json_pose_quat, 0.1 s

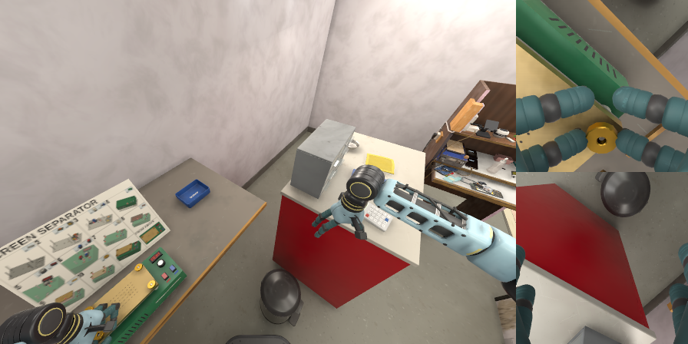R 418 -257 255, 0 0 -100, 0 100 0, 112, tips 19 -66 131, 19 66 131, -19 66 131, -19 -66 131. L 176 430 96, 1 -9 -100, -100 -9 0, 11, tips 19 14 107, 19 -13 107, -19 -18 109, -19 18 109. Base. Head 0 43. Camera 134 1 775, 73 0 -68, 0 -100 0
{"right": {"position": [0.418, -0.257, 0.255], "rotation": [0.000, 0.001, -1.000, 0.001], "gripper": 0.112, "thumb": [0.019, -0.066, 0.131], "index": [0.019, 0.066, 0.131], "middle": [-0.019, 0.066, 0.131], "ring": [-0.019, -0.066, 0.131]}, "left": {"position": [0.176, 0.430, 0.096], "rotation": [0.030, 0.737, -0.674, 0.034], "gripper": 0.011, "thumb": [0.019, 0.014, 0.107], "index": [0.019, -0.013, 0.107], "middle": [-0.019, -0.018, 0.109], "ring": [-0.019, 0.018, 0.109]}, "base": [0.000, 0.000, 0.000], "head": [0.000, 0.751]}

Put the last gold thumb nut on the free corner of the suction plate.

{"right": {"rotation": [0.000, 0.001, -1.000, 0.000]}, "left": {"position": [0.166, 0.432, 0.097], "rotation": [0.039, 0.516, -0.856, 0.024], "gripper": 0.010, "middle": [-0.019, -0.013, 0.107], "ring": [-0.019, 0.013, 0.106]}}
